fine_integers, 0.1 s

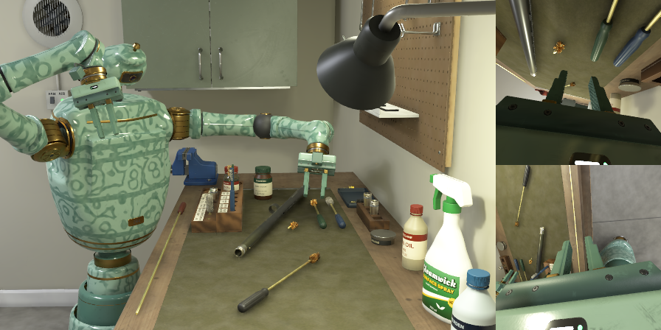R 427 -246 1222, 37 0 -93, -61 -76 -24, 24. L 641 293 998, 33 -56 -76, 81 59 -8, 38. Base. Camera 1545 -929 1397, -68 71 -20, 72 69 -1
42672,-24561,122196,-27765,10317,-5289,2377,64077,29281,99843,11026,22495,-5051,3784,0,0,0

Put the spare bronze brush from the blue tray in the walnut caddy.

42673,-24578,122193,-27765,10318,-5294,2377,62426,28723,98814,13874,20519,-5824,3784,0,-1,0
